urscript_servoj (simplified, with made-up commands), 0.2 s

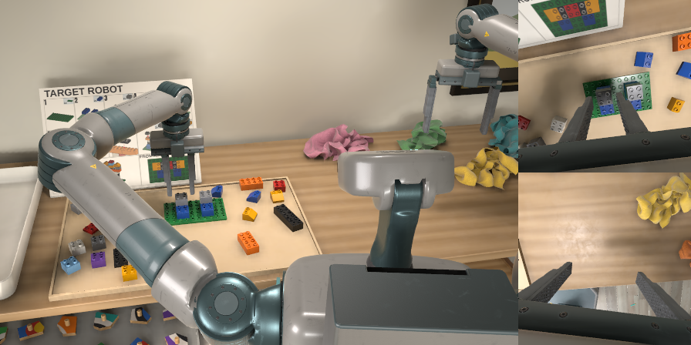R joints 134 29 -121 71 -53 97 -146, 654 -259 260, 0 0 -100, 0 -100 0, 128. L joints 122 54 -118 90 108 -88 43, 624 419 75, 1 0 -100, 20 -98 0, 46. Torso joints 447. Base. Camera -571 167 859, 85 3 -52, 4 -100 1
right: servoj([2.3447, 0.5090, -2.1132, 1.2466, -0.9189, 1.6903, -2.5502])
right: rq_move(0)
left: servoj([2.1271, 0.9354, -2.0631, 1.5701, 1.8807, -1.5350, 0.7517])
left: rq_move(163)
set_torso([0.447])
set_base([0.000, 0.000, 0.0000])

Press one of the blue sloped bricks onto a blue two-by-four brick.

right: servoj([2.3434, 0.5093, -2.1137, 1.2469, -0.9194, 1.6890, -2.5503])
left: servoj([2.1257, 0.8940, -2.0273, 1.5451, 1.8957, -1.5702, 0.5037])
set_base([0.000, 0.000, -0.0002])
